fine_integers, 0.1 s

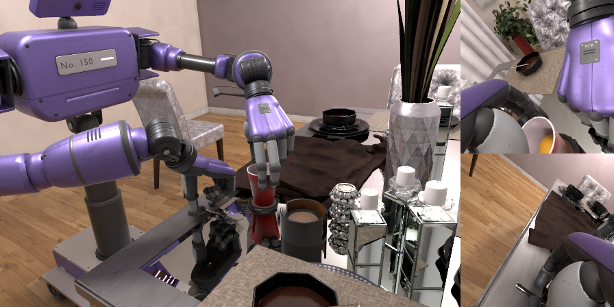R 770 -82 4, 0 1 -100, 7 100 1, 7, tips 29 58 195, 31 106 198, 11 76 130, -18 70 116, -37 69 104. L 906 40 110, 0 0 -100, -71 71 0, 102, tips 26 -18 218, 41 -145 220, 11 -146 219, -17 -71 116, -38 -68 104. Camera 1415 -778 568, -57 74 -37, 81 58 -8
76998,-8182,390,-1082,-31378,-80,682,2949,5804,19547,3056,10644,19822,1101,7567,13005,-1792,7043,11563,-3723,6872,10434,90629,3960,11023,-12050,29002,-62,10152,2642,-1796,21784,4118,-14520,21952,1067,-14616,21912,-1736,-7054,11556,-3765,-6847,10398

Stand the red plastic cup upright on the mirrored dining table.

76970,-8305,278,-1072,-31386,-23,137,2946,6180,19546,3114,10198,19842,1084,7597,13072,-1813,7060,11574,-3654,6868,10438,90647,3959,11012,-12051,29005,-60,9216,2642,-2296,21784,4118,-14020,21952,1067,-14116,21912,-1748,-7061,11582,-3720,-6848,10396
